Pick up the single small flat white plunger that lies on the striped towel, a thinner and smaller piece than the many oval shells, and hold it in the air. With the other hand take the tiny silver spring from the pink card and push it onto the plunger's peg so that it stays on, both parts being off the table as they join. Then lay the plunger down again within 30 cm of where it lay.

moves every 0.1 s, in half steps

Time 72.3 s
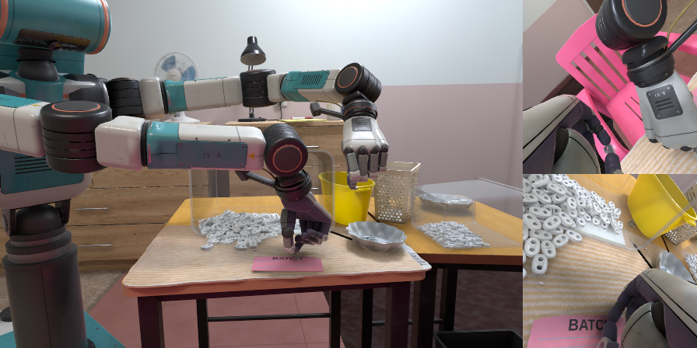C509 R513571415488598484558520579000t518540603i520554602m507535581r492530573l482531565e428509392 L540539416500600500514500599000t518466604i518439605m507466582r492470574l482469566e497487502

R500504500m500501503r500501503e500496500
R497506501m500501503r500501503l500501502
R497506501m500501503l500501502
R498504499
R500504500m500500502l500501502
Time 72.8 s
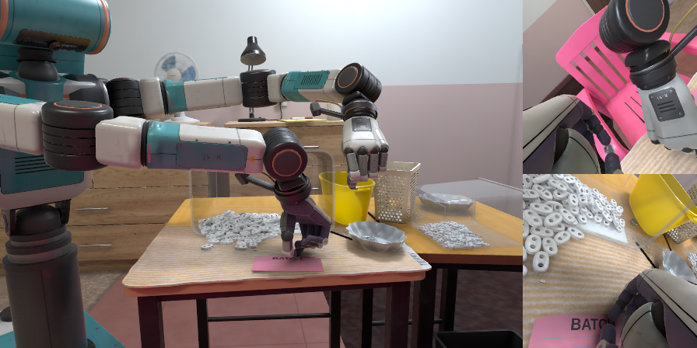C509 R513572415488598484558520579000t518537604i519559604m507536585r492531577l482531569e428510392 L540539416500600500514500599000t518466604i518439605m507466582r492470574l482469566e497487502

R500504500
R499502502
R498502499
hold
hold
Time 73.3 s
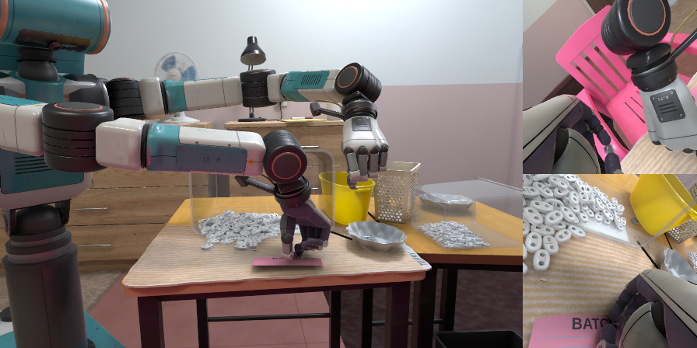C509 R513573415488598484558520579000t518537604i519559604m507536586r492532578l482532570e428510392 L540539416500600500514500599000t518466604i518439605m507466582r492470574l482469566e497487502

R500500500
hold
hold
hold
hold
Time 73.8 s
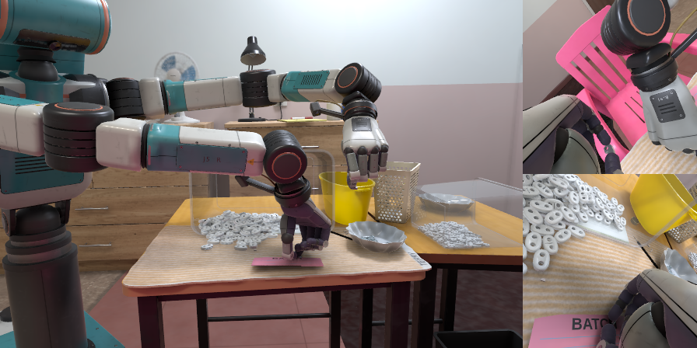C509 R513573415488598484558520579000t518537604i519559604m507536586r492532578l482532570e428510392 L540539416500600500514500599000t518466604i518439605m507466582r492470574l482469566e497487502

Rt500499500
hold
hold
hold
Rt499500500
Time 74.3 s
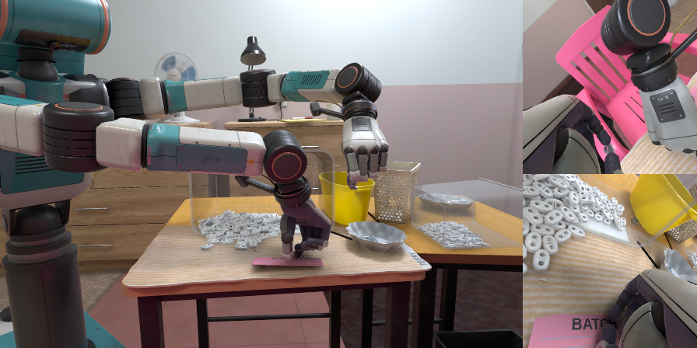C509 R513573415488598484558520579000t518537604i519558604m507536586r492532578l482532570e428510392 L540539416500600500514500599000t518466604i518439605m507466582r492470574l482469566e497487502

hold
hold
Ri500501501
hold
Rt500500501i499501501
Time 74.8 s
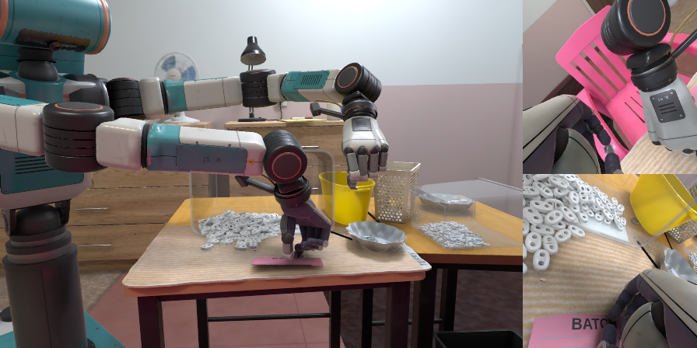C509 R513573415488598484558520579000t517537604i519559604m507536586r492532578l482532570e428510392 L540539416500600500514500599000t518466604i518439605m507466582r492470574l482469566e497487502

hold
hold
hold
Rt501499500
Ri499502501
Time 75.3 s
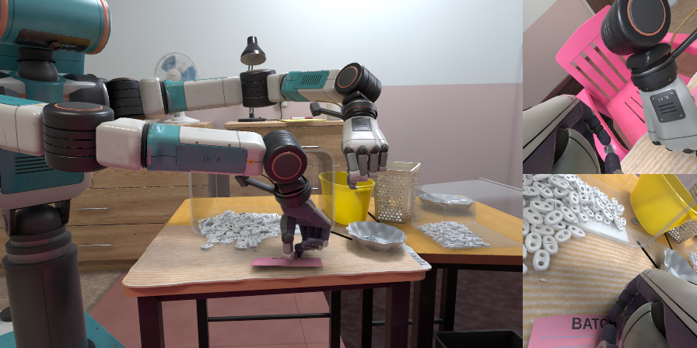C509 R513573415488598484558520579000t517537604i519559604m507536586r492532578l482532570e428510392 L540539416500600500514500599000t518466604i518439605m507466582r492470574l482469566e497487502

hold
hold
hold
Rt500501500
hold
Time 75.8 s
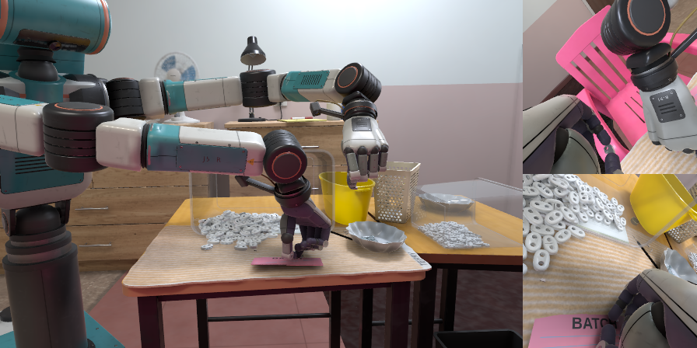C509 R513573415488598484558520579000t518537604i519559604m507536586r492532578l482532570e428510392 L540539416500600500514500599000t518466604i518439605m507466582r492470574l482469566e497487502

hold
hold
hold
Rt500499500
hold
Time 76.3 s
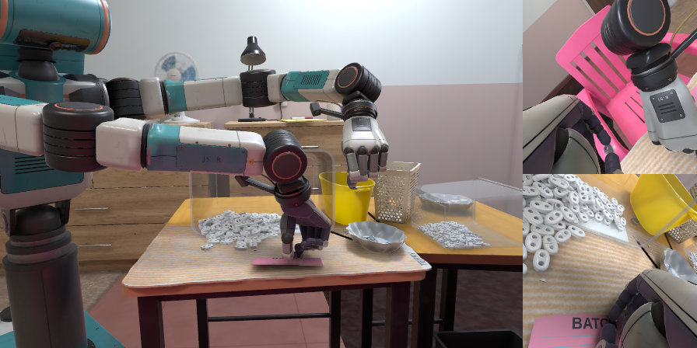C509 R513573415488598484558520579000t518538604i519559604m507536586r492532578l482532570e428510392 L540539416500600500514500599000t518466604i518439605m507466582r492470574l482469566e497487502

hold
hold
hold
hold
hold
hold
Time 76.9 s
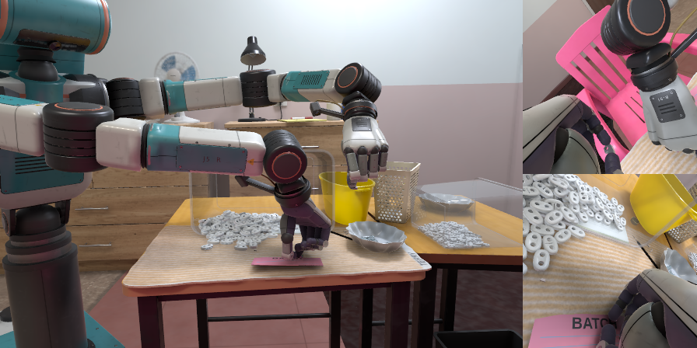C509 R513573415488598484558520579000t518537604i519559604m507536586r492532578l482532570e428510392 L540539416500600500514500599000t518466604i518439605m507466582r492470574l482469566e497487502

R500498500
R500496500
hold
R500496500
R500494500i499500500
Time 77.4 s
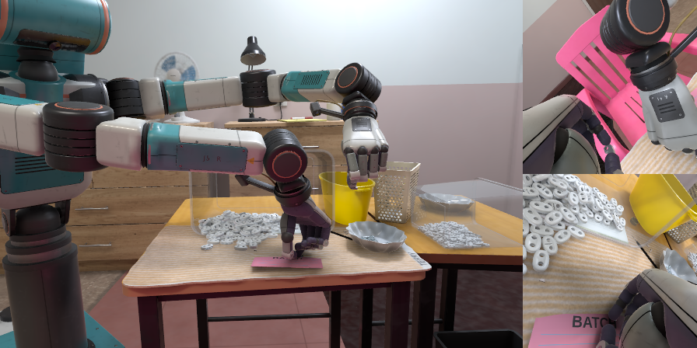C509 R513573415488598484558520579000t518537604i519560605m507536586r492532578l482532570e428510392 L540539416500600500514500599000t518466604i518439605m507466582r492470574l482469566e497487502

R499492502i500499500
R500490500500502500500i500499499
R500488500502512501500
R500488500503520499500
R501492498501524498500
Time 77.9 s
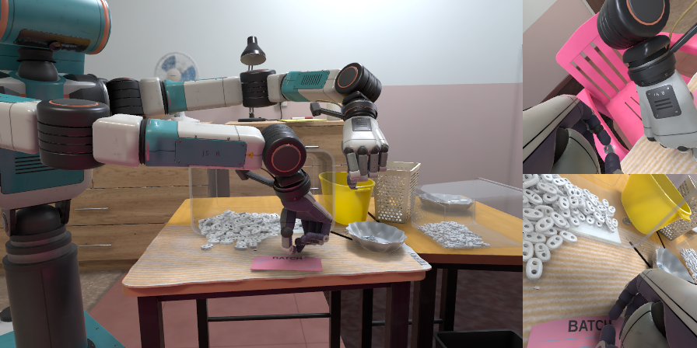C509 R514570415487598485564519574000t518536604i519559604m507536586r492532578l482532570e427509388 L540539416500600500514500599000t518466604i518439605m507466582r492470574l482469566e497487502

R500494500501522498500
R499496502501514498500
hold
hold
hold
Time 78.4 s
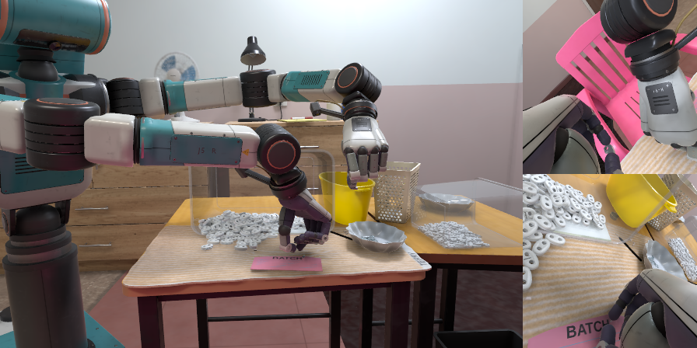C509 R514570415487598487572518566000t518536604i519559604m507536586r492532578l482532570e426508385 L540539416500600500514500599000t518466604i518439605m507466582r492470574l482469566e497487502

hold
hold
hold
hold
hold
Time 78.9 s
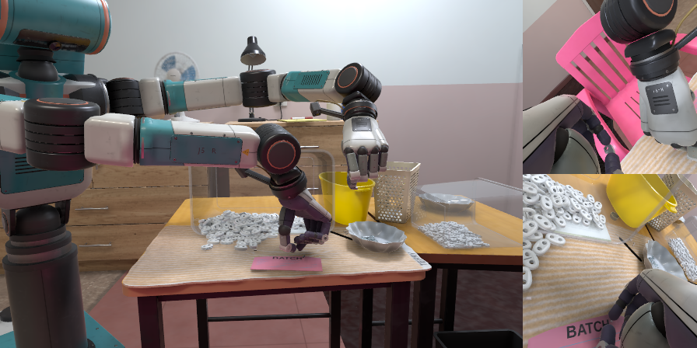C509 R514570415487598487572518567000t518536604i519559604m507536586r492532578l482532570e426508385 L540539416500600500514500599000t518466604i518439605m507466582r492470574l482469566e497487502

R500498500500508500500
R502498501500516500500
R502500501500524500500
R503500504502532501500
R504500502501536503500
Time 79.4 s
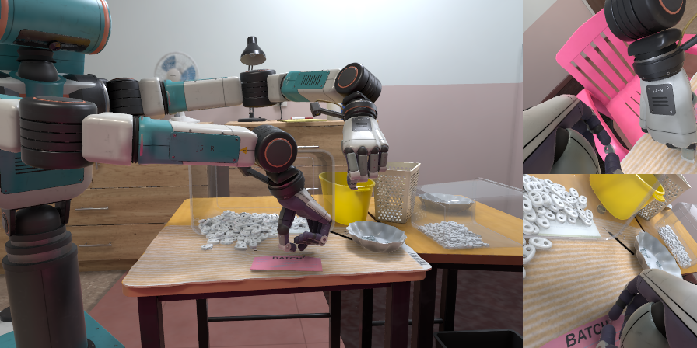C509 R514570415484598491583519553000t518536604i519559604m507536586r492532578l482532570e426508383 L540539416500600500514500599000t518466604i518439605m507466582r492470574l482469566e497487502

R504500502499536502500
R503500504500534500500e497504496
R501498503500534500500
R501500503500536500500e500506500
R504500502500536500500
